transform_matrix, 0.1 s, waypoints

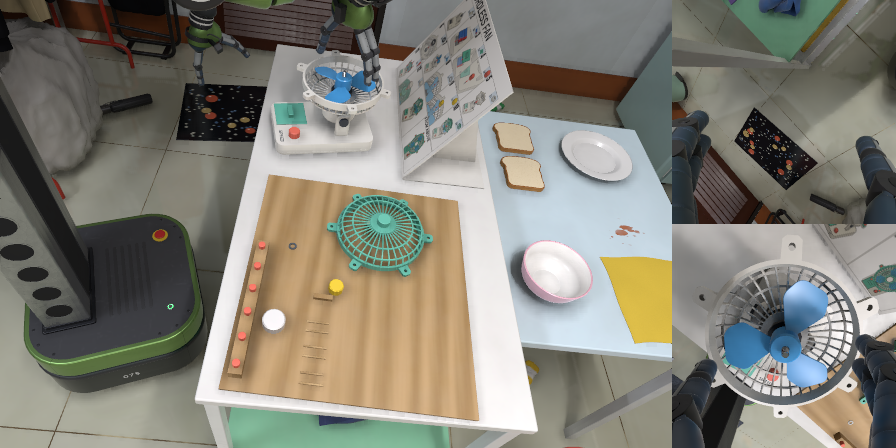R 626 -68 994, 1 -2 -100, 51 -86 2, 124, tips 0 -71 147, 12 71 148, -12 70 148. L 420 308 749, 37 11 -92, -89 -25 -39, 126, tips 0 75 145, 12 -74 147, -12 -74 147. Base. Camera 258 -885 1578, 28 55 -79, 94 -32 11
right matrix: 0.862 0.506 0.011 0.626 0.507 -0.862 -0.018 -0.068 0.001 0.021 -1.000 0.994; gripper: 0.124; thumb: 0.000 -0.071 0.147; index: 0.012 0.071 0.148; middle: -0.012 0.070 0.148
left matrix: 0.269 -0.889 0.371 0.420 -0.963 -0.248 0.106 0.308 -0.002 -0.385 -0.923 0.749; gripper: 0.126; thumb: 0.000 0.075 0.145; index: 0.012 -0.074 0.147; middle: -0.012 -0.074 0.147
base: 0.000 0.000 0.000

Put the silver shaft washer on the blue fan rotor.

right matrix: 0.863 0.505 0.007 0.625 0.505 -0.863 -0.023 -0.068 -0.006 0.023 -1.000 0.995; gripper: 0.126; thumb: 0.000 -0.070 0.146; index: 0.012 0.070 0.147; middle: -0.012 0.069 0.147
left matrix: 0.277 -0.888 0.368 0.420 -0.961 -0.255 0.107 0.307 -0.001 -0.383 -0.924 0.749
base: -0.001 0.000 0.000
